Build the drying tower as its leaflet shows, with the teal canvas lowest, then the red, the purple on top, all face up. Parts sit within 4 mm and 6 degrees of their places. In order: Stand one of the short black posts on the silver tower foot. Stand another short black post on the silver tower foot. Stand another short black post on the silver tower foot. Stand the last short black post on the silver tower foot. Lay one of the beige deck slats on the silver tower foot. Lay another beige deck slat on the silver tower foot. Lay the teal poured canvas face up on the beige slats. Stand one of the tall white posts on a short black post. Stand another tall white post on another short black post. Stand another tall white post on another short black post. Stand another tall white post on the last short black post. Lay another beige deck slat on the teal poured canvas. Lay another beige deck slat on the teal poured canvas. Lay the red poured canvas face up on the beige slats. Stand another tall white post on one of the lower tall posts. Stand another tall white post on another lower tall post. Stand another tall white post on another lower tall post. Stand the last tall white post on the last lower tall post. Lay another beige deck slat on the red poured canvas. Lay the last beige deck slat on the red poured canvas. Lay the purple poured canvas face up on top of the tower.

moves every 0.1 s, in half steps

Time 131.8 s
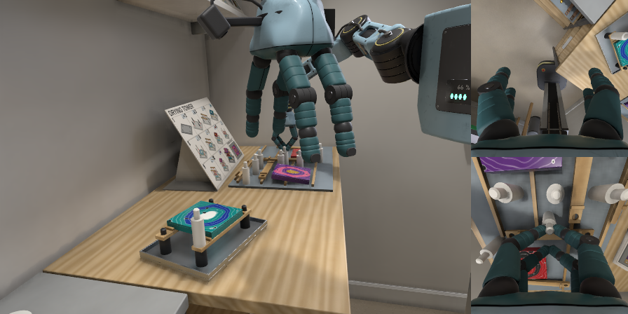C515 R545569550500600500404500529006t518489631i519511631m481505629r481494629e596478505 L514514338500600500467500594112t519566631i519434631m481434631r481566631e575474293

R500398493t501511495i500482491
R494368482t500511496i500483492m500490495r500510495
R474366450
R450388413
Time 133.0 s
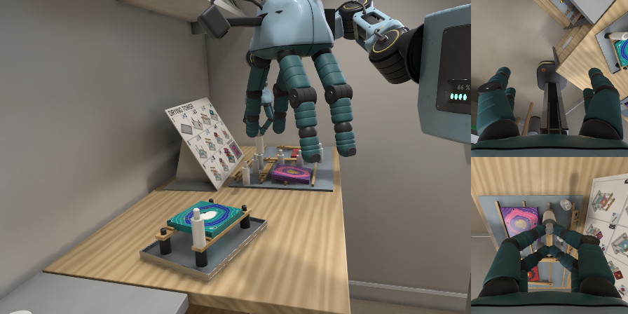C515 R516544504501600501404500528006t518489631i519512631m481505629r481494629e590467501 L514514338500600500467500594112t519566631i519434631m481434631r481566631e575474293

R404504333t500512495i500481491m500489494r500512494
R402504334m500488494
R402504331
R402504334t500511495i500482491m500489494r500511495
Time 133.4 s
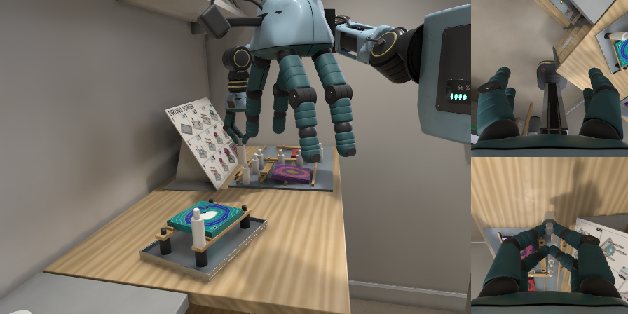C515 R501544479501600501404501528006t518489631i519511631m481505629r481494629e573478502 L514514338500600500467500594112t519566631i519434631m481434631r481566631e575474293

R404504337
R404504340e351708400
R406502336e356646374
R404500330e363572362
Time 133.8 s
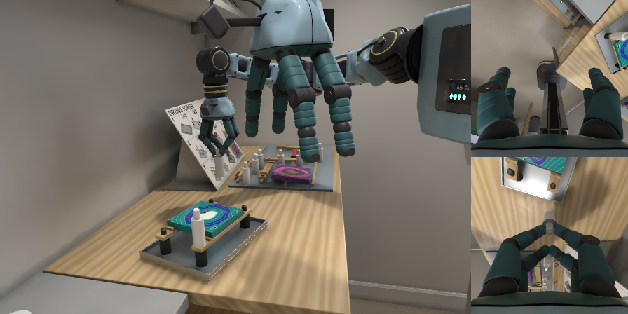C515 R488546459501600499404501529006t518489631i519511631m481505629r481494629e551509492 L514514338500600500467500594112t519566631i519434631m481434631r481566631e575474293

R403500326e375522358
R403502329e386498350
R406510336
R411520347
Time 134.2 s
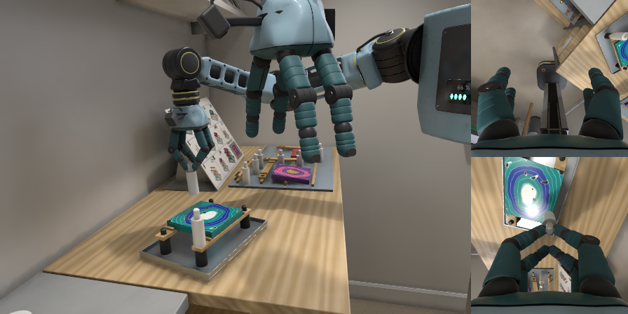C515 R471547431502600499404502529006t518489631i519511631m481505629r481494629e533512470 L514514338500600500467500594112t519566631i519434631m481434631r481566631e575474293

R426524371
R445524399
R468516437
R486508466
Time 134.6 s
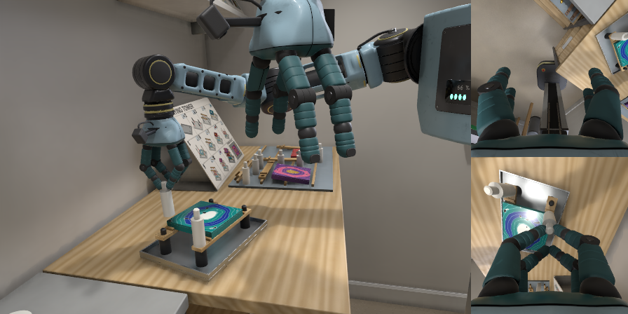C515 R461551414502600500404502529006t518489631i519511631m481505629r481494629e526510451 L514514338500600500467500594112t519566631i519434631m481434631r481566631e575474293

hold
hold
R502500499
hold
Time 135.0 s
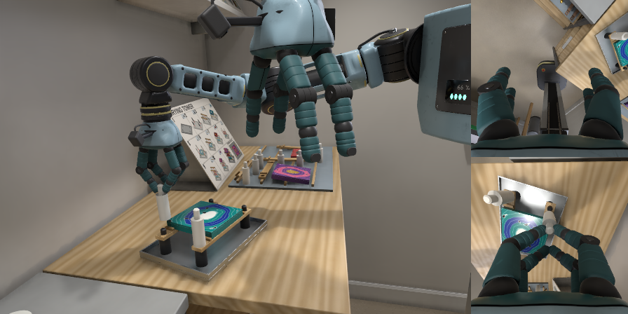C515 R460551412500600500404500529006t518489631i519511631m481505629r481494629e526510450 L514514338500600500467500594112t519566631i519434631m481434631r481566631e575474293

R502500499
R499500496
R500502493
R497504490
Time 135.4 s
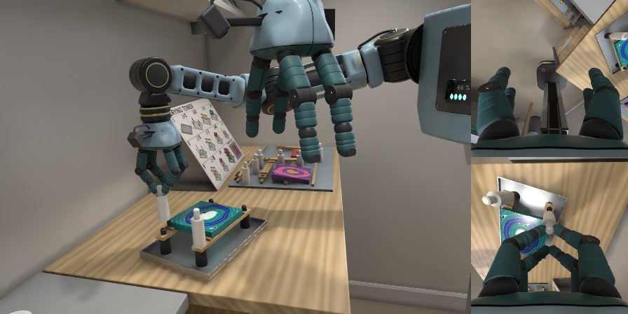C515 R460552412500600500404500529006t518489631i519511631m481505629r481494629e526510449 L514514338500600500467500594112t519566631i519434631m481434631r481566631e575474293

R496506488
R497508490
R499508488
R500510493
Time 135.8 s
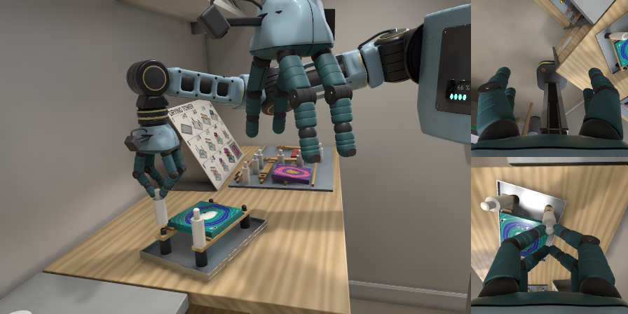C515 R459553410500600500404500529006t518489631i519511631m481505629r481494629e525510447 L514514338500600500467500594112t519566631i519434631m481434631r481566631e575474293

R501512494
R503512498
R503514498
R504514499
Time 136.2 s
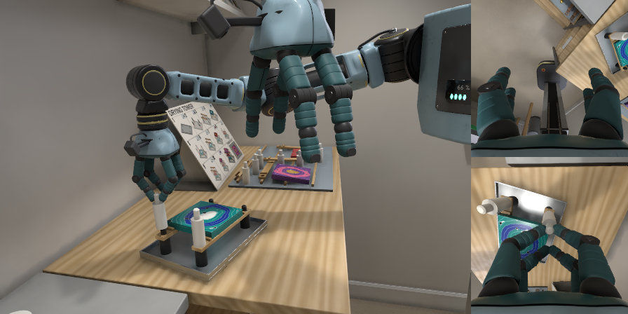C515 R459555410500600500404500529006t518489631i519511631m481505629r481494629e525511447 L514514338500600500467500594112t519566631i519434631m481434631r481566631e575474293

R504514499
R504514499
R503514500
R503514500
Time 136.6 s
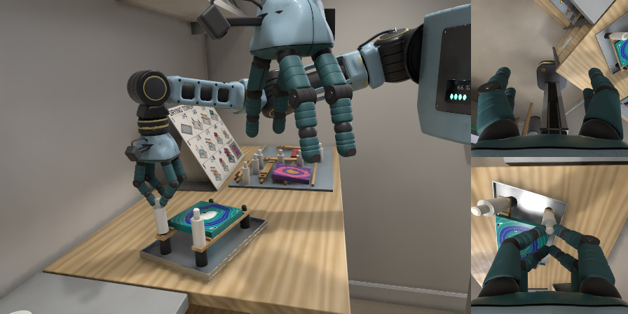C515 R459558410500600500404500529006t518489631i519511631m481505629r481494629e526512447 L514514338500600500467500594112t519566631i519434631m481434631r481566631e575474293

R503512500
R504508499
hold
hold
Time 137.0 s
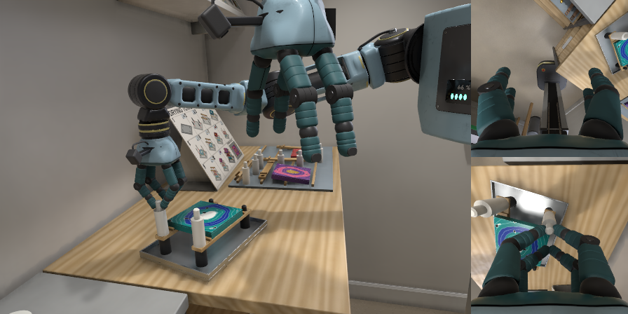C515 R459559410500600500404500529006t518489631i519511631m481505629r481494629e526512447 L514514338500600500467500594112t519566631i519434631m481434631r481566631e575474293

Rt500512495i500481491m500488494r500513494
hold
hold
R503498500
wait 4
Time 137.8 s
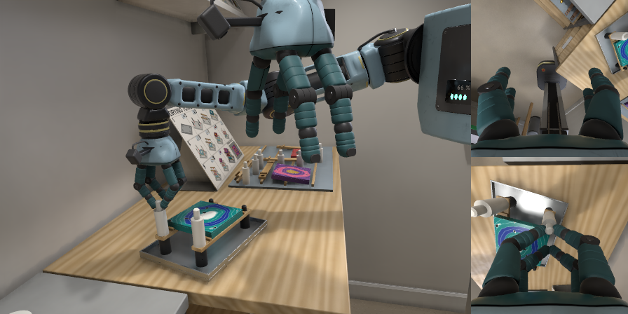C515 R459559410500600500404500529006t518489631i519511631m481505629r481494629e526512447 L514514338500600500467500594112t519566631i519434631m481434631r481566631e575474293

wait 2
Rm500489494r500512494
Rt500509497i500486494m500492496r500508496
Rt500503499i500496499m500499499r500501499
Rt500499500i500501500m500503500r500497500
Rt500497500i500503500m500505500r500495500
Rt500495499i500505499m500508500r500493500
Rt500491499i500509499m500512501r500489501
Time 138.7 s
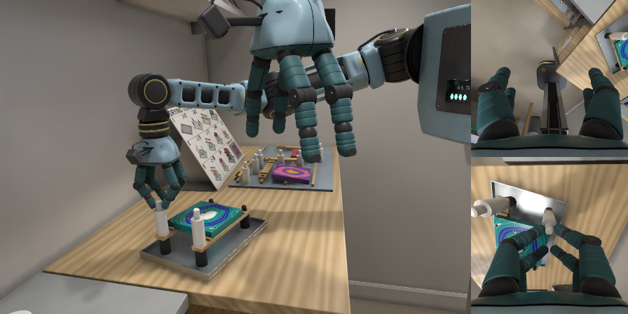C515 R459559410500600500404500529012t518486631i519514631m481510629r481489629e526512447 L514514338500600500467500594112t519566631i519434631m481434631r481566631e575474293

Rt500493500i500507500m500510502r500490502
Rm500507502
R504492499i500501500m500504501r500496501
R504474499
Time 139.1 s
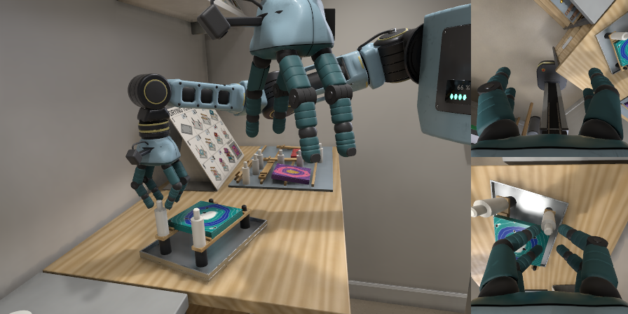C515 R459559410500600500404500529026t518479631i519521631m481520631r481480631e526512447 L514514338500600500467500594112t519566631i519434631m481434631r481566631e575474293

R505454504
R516436523
R532432546m500499500
R548448571t500504499i500494498m500494498r500506498
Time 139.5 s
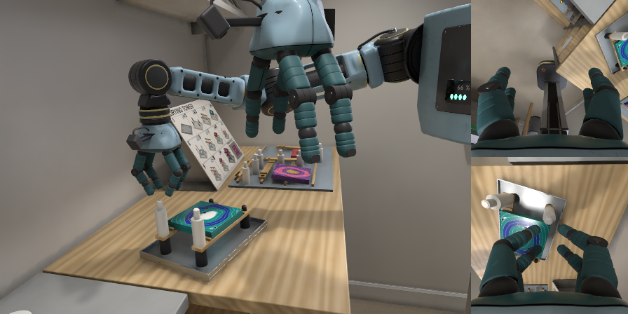C515 R460553411500600500404500528025t518479631i519521631m481521631r481479631e526511450 L514514338500600500467500594112t519566631i519434631m481434631r481566631e575474293

R559470590t500501500i500500501m500499500r500501500
R569488608t500504499i500493498m500493498r500507498
R577498622t500499501i500502501m500502501r500498501
R587504632t500504499i500494498m500494499r500506499
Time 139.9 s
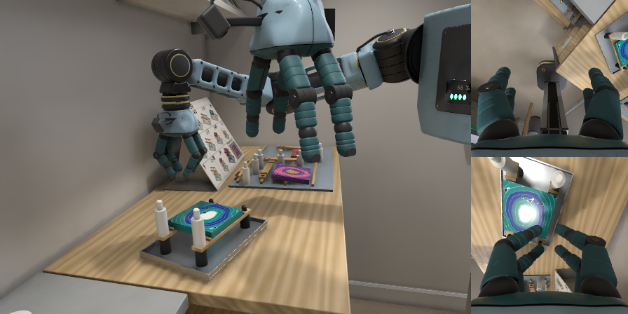C515 R469548427499600500404499529018t518482630i519516630m481516630r481484630e532513467 L514514338500600500467500594112t519566631i519434631m481434631r481566631e575474293

R594506642t500499501i500501501m500502501r500498501e591482639
R598506649t500505498i500493498m500493498r500507498
R599504653t500499501i500503501m500503501r500497501
R600504652i500503501
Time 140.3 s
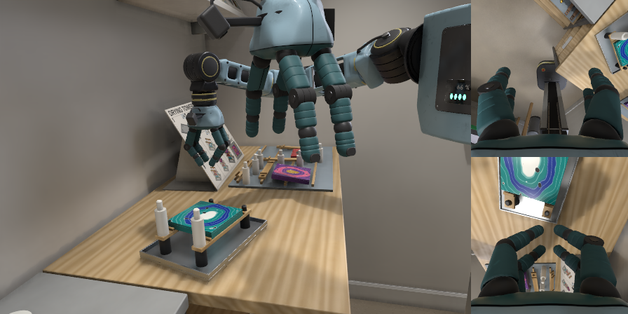C515 R483549449499600500404499529013t518484630i519514629m481514630r481486629e547509489 L514514338500600500467500594112t519566631i519434631m481434631r481566631e575474293

R600502652
R599502650
R599502650e623342542
R599502650e620360520
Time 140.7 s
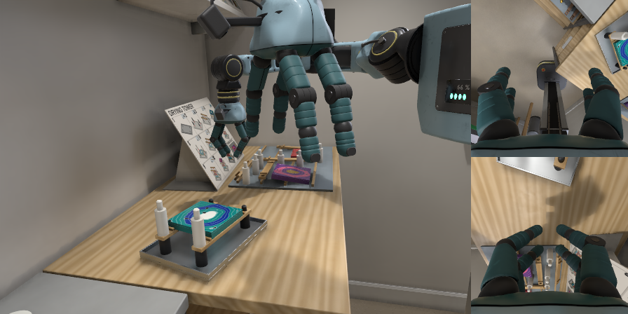C515 R497550471499600500404499528020t518482631i519518631m481518631r481482631e567488502 L514514338500600500467500594112t519566631i519434631m481434631r481566631e575474293

R599502653
R600502655
R600504655
R599504653
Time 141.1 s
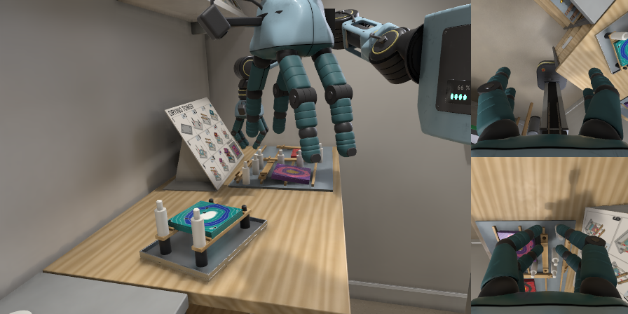C515 R509551492500600500404500528020t518482631i519518631m481518631r481482631e584472503 L514514338500600500467500594112t519566631i519434631m481434631r481566631e575474293

R599506653
R599508650
R598512649
R595520644
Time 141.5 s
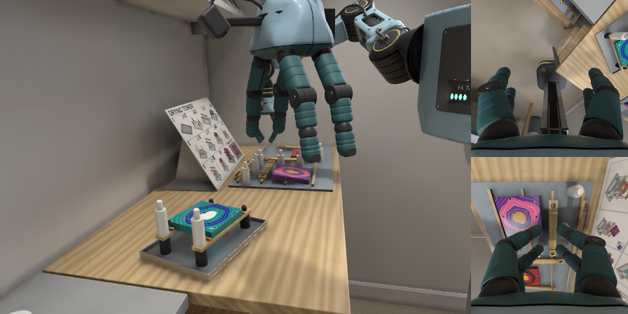C515 R526553518499600499404500528020t518482631i519518631m481518631r481482631e595468502 L514514338500600500467500594112t519566631i519434631m481434631r481566631e574474293

R588528634
R574530612
R557526584
R536518551
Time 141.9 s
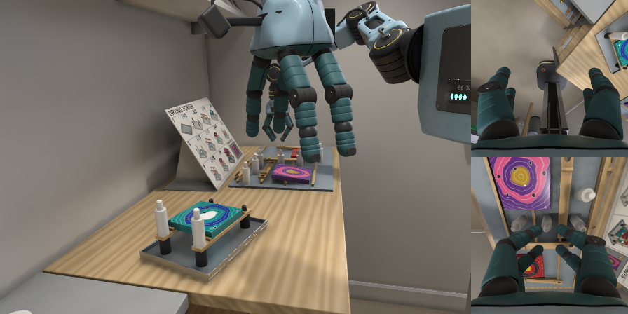C515 R536556535499600499404500529020t518482631i519518631m481518631r481482631e599470502 L514514338500600500467500594112t519566631i519434631m481434631r481566631e575475293

hold
hold
hold
hold
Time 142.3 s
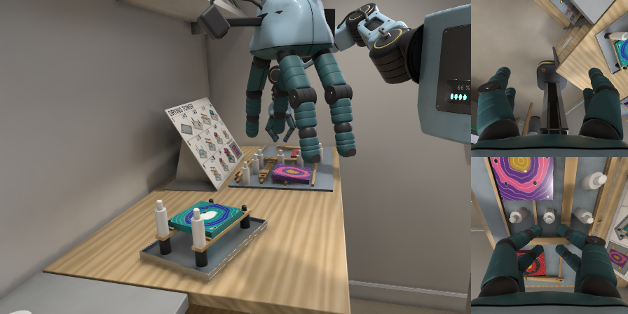C515 R539558539500600500404500529020t518482631i519518631m481518631r481482631e599471503 L514514338500600500467500594112t519566631i519434631m481434631r481566631e575475293

R502500499
R502514499
R503530500
R503546500
R503552500
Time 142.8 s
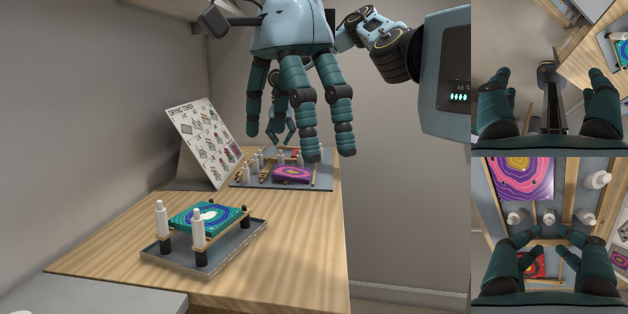C515 R539562540500600500404500529020t518482631i519518631m481518631r481482631e598472503 L514514338500600500467500594112t519566631i519434631m481434631r481566631e574475293

R502548499
R502538499
R503524498
hold
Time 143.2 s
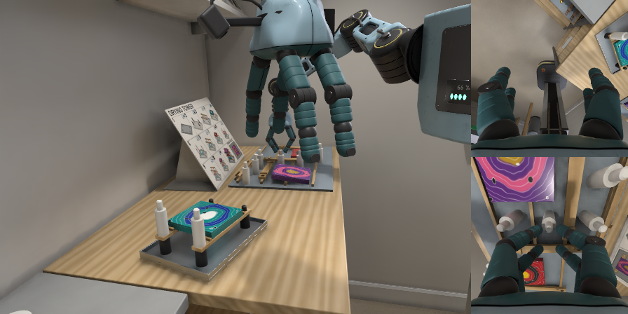C515 R539569540500600500404500529020t518482631i519518631m481518631r481482631e595475504 L514514338500600500467500594112t519566631i519434631m481434631r481566631e575475293

hold
Rt501505500i500496500m500496500r500504500
hold
Rt500505500i500496500m500496500r500504500
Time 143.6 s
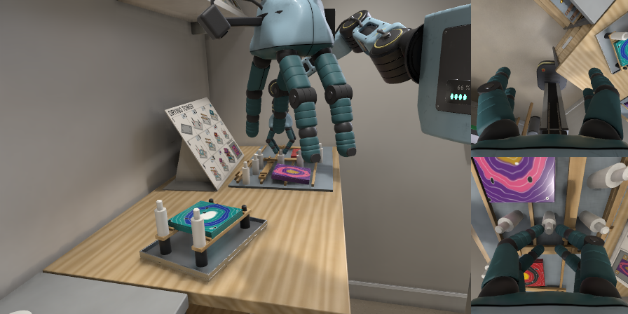C515 R539569540500600500404500529014t519486631i519516631m481516631r481484631e595475504 L514514338500600500467500594112t519566631i519434631m481434631r481566631e575475293

Rt500504500i500496500m500496500r500504500
Ri500496500m500496500r500504500
Rt500503499i500497499m500497499r500503499
Rt500507497i500490496m500491496r500508496
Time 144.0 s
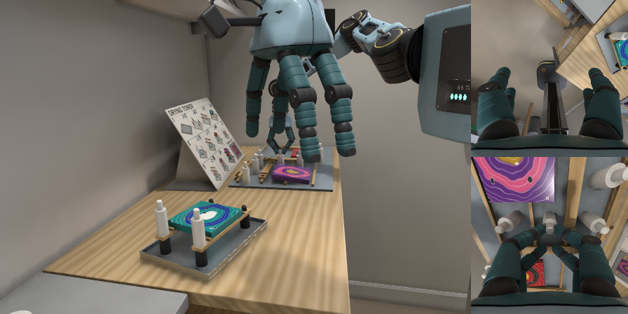C515 R539569540500600500404500529009t519488632i519513631m481511631r481488631e595475504 L514514338500600500467500594112t519566631i519434631m481434631r481566631e575475293

Rt500511494i500484492m500486493r500513493
Ri500484492r500513494
Rt500511495i500483492m500490495r500511495
hold
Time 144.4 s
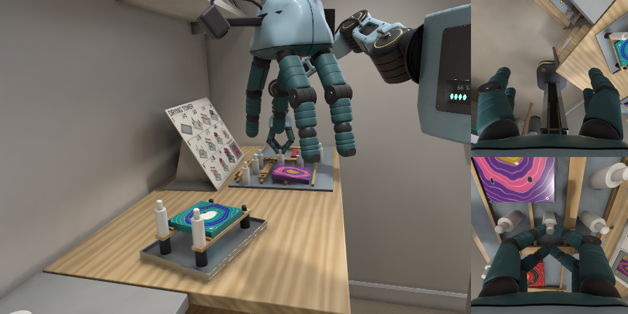C515 R539569540500600500404500529006t519490630i519512630m481506628r481494628e595475504 L514514338500600500467500594112t519566631i519434631m481434631r481566631e575475293

hold
R502474499i500483492m500490495
R499446491
R491416467
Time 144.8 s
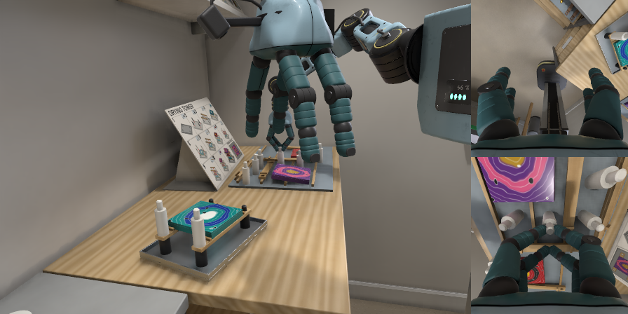C515 R539565539500600500404500528006t519490630i519512630m481506628r481494628e596474504 L514514338500600500467500594112t519566631i519434631m481434631r481566631e575475293

R480400433t500512496i500482492m500489495r500511495
R465412392
R455436360
R447462339i500481491
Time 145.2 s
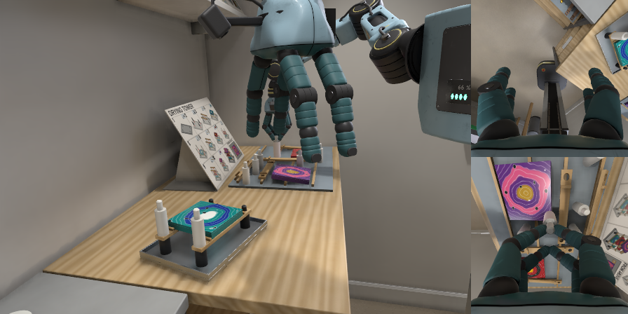C515 R534553524500600501404500529006t519490631i519512631m481505628r481494628e600467501 L514514338500600500467500594112t519566631i519434631m481434631r481566631e574475293

R443476330
R441482324
R443484322
R441486321
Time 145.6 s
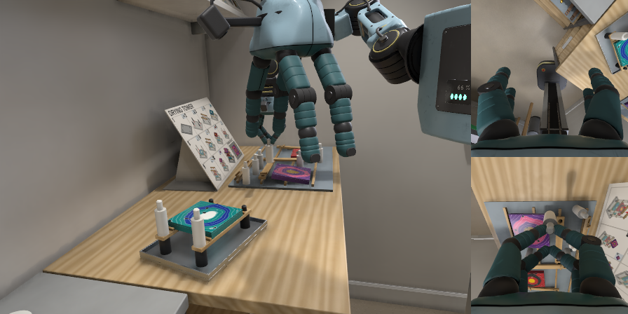C515 R524550498500600501404500529006t519490631i519512630m481505628r481494628e596464500 L514514338500600500467500594112t519566631i519434631m481434631r481566631e574474293

R443486322
R441484321
R441484321
R441486321
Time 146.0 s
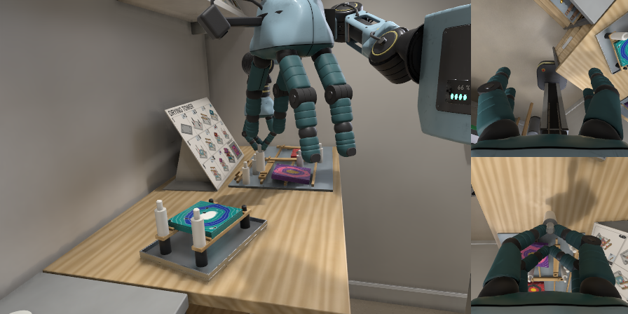C515 R516548475501600501404500528006t519490631i519512630m481505628r481494628e583468501 L514514338500600500467500594112t519566631i519434631m481434631r481566631e574474293

R443490322
R443502327
R447512339e359734453
R456520365
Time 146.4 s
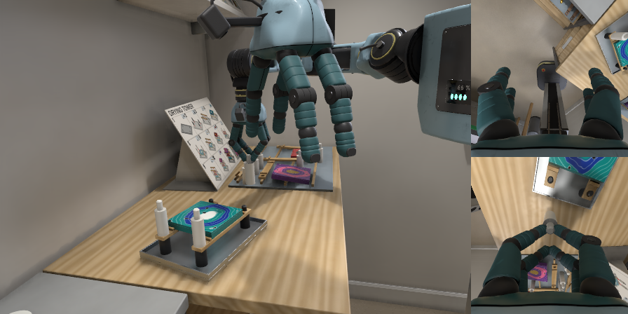C515 R507548449501600501404501527006t519490631i519512630m481505628r481494628e563493501 L514514338500600500467500594112t519566631i519434631m481434631r481566631e575474293

R466522394
R482516430
hold
hold
